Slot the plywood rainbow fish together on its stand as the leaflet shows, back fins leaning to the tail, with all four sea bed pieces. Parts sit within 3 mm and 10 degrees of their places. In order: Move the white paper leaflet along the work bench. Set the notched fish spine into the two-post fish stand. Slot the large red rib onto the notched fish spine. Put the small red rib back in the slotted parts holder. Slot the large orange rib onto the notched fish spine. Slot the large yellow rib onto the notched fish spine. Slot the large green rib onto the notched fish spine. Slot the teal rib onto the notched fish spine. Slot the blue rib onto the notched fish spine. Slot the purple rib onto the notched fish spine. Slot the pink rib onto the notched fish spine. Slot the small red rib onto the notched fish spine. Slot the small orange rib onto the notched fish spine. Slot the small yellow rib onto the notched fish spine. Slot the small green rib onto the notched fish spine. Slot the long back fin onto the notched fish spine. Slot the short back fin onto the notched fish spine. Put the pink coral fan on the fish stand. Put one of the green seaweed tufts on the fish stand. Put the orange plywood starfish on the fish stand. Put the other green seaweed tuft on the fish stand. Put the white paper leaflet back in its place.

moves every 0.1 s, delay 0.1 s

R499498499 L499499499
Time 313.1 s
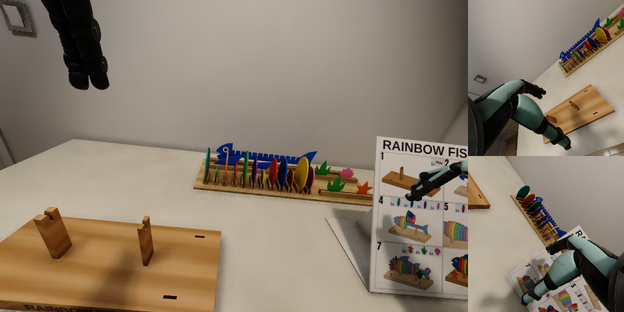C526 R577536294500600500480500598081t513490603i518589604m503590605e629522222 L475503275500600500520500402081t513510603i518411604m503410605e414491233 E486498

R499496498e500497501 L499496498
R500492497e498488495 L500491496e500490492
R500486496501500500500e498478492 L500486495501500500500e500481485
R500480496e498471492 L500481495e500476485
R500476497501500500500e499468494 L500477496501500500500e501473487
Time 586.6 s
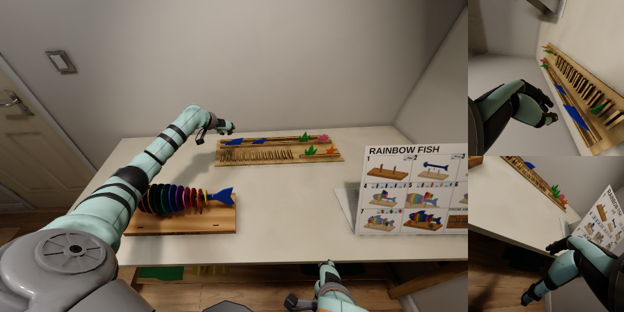C542 R546641279500600500551500586081t513489603i518588605m503589606e577624203 L485612411497582557401505487011t513473605i518449606m503449605e427587322 E530537

hold
hold
hold
hold
hold
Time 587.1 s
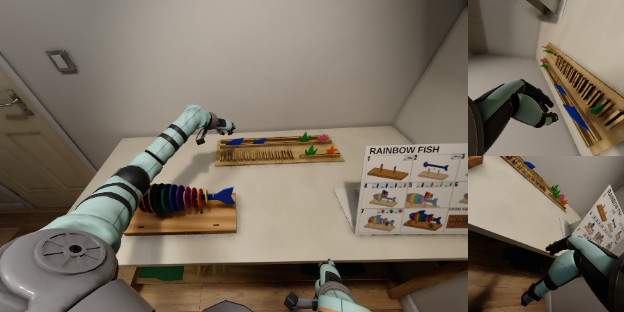C542 R546641279500600500551500586081t513489603i518588605m503589606e578623203 L485613411497582557401505487011t513473605i518449606m503449605e427587323 E530537

Le495491503
L502498499e488479506
Le487474507
Le489473507
Le491472506
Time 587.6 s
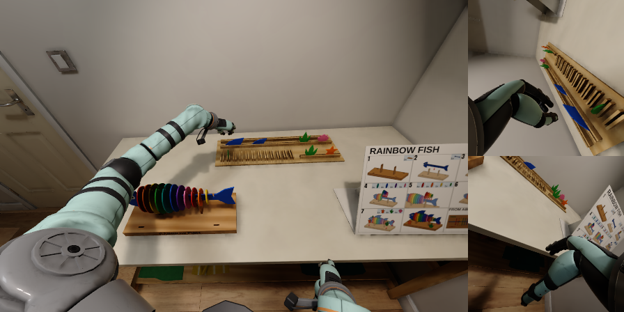C542 R546641279500600500551500586081t513489603i518588605m503589606e578624203 L486613411496582557401505487011t513473605i518449606m503449605e423579325 E530537

Le494472506
Le497474506
L500498498e499475505
Le501476505
Le502483503
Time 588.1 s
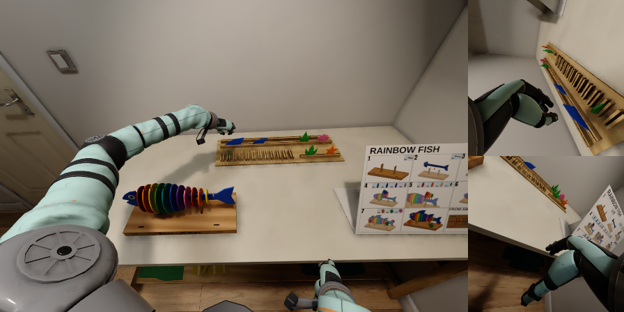C542 R546641279500600500551500586081t513489603i518588605m503589606e578624203 L485613411497582557401505487011t513473605i518449606m503449605e420564328 E530537

L500498498
hold
hold
hold
L499508498
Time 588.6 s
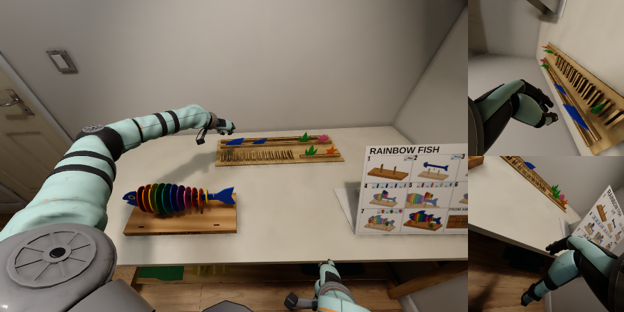C542 R546641279500600500551500586081t513489603i518588605m503589606e578624203 L485613411497582557401505487011t513473605i518449606m503449605e420560329 E530537

L499519498500501500500
L499528498501506500500
L499535498502510501500
L499538499502510501500
L499537499502509500500
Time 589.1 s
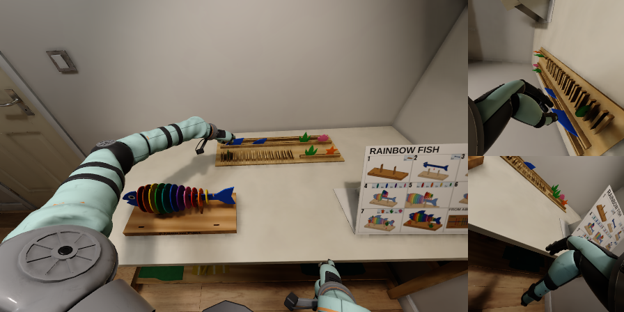C542 R546641279500600500551500586081t513489603i518588605m503589606e578624203 L485627411502582558400504497011t513473605i518449606m503449605e422570328 E530537

L500529498502506500500
L500519497
L500508498
hold
hold
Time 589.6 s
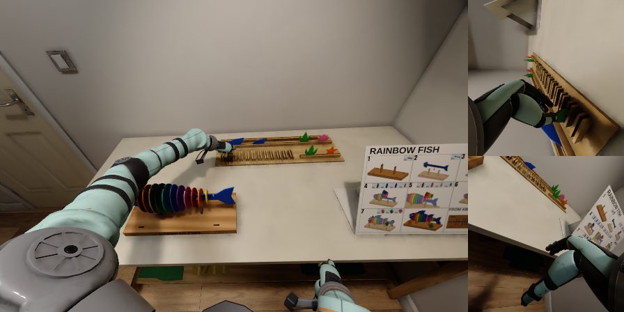C542 R546641279500600500551500586081t513489603i518588605m503589606e578624203 L485640411506581559400505505011t513473605i518449606m503449605e429582326 E530537

hold
hold
hold
L501497498
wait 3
L500501502
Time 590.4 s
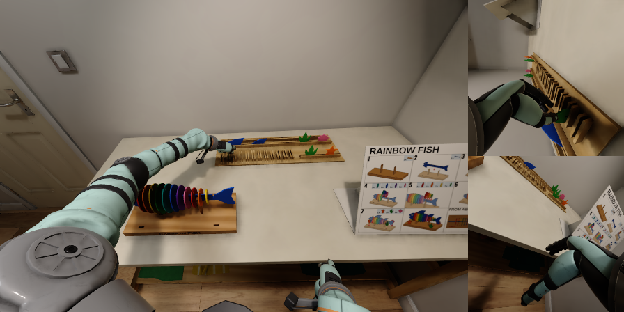C542 R546641279500600500551500586081t513489603i518588605m503589606e578624203 L485639411506580559400505504011t513473605i518449606m503449605e429582326 E530537

L500505505500499500500
L501507506
L501506504
L500503501
hold
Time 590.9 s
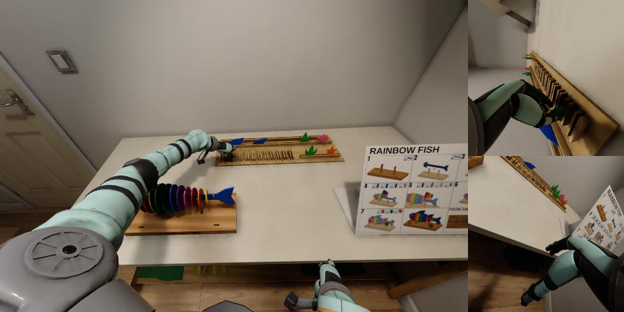C542 R546641279500600500551500586081t513489603i518588605m503589606e578623203 L485643413506581559400505504011t513473605i518449606m503449605e435584326 E530537

hold
Lt500496500i500504500m500503500
Lt500494500i500506500m500505500
Lt500494500i500506500m500505500
Lt500494500i500507500m500506500
Lt500497500m500506500
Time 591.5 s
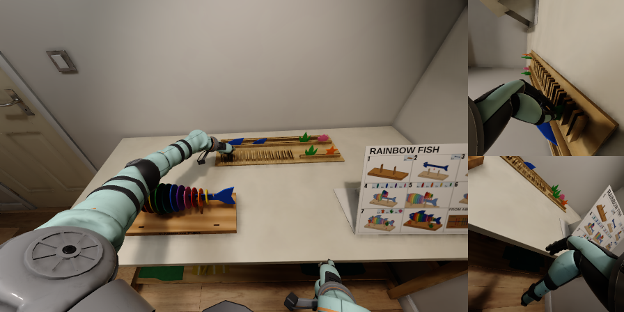C542 R546641279500600500551500586081t513489603i518588605m503589606e578624203 L485643414506581559400505504003t513468605i518453606m503452606e435584326 E530537

Lt500494498i499504498m500501499
Lt500493497
Lt500493497
hold
L501495499m501502499
